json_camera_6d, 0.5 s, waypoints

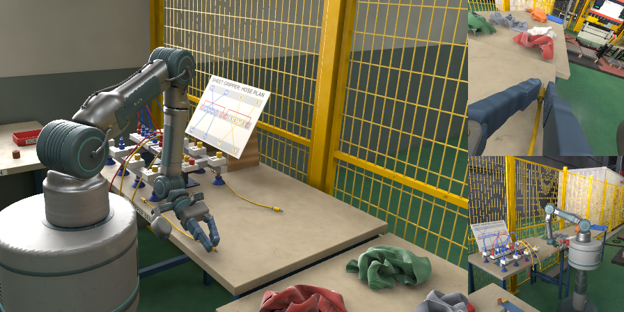R -69 259 1357, 55 65 -52, -79 19 -59, 11. Base. Camera 1599, 4 -94 -34
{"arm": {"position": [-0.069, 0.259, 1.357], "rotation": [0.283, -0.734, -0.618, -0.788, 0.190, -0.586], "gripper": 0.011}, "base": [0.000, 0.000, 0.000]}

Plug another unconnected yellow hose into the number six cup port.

{"arm": {"position": [-0.070, 0.247, 1.355], "rotation": [0.281, -0.736, -0.616, -0.787, 0.190, -0.586], "gripper": 0.000}, "base": [0.000, 0.000, 0.000]}
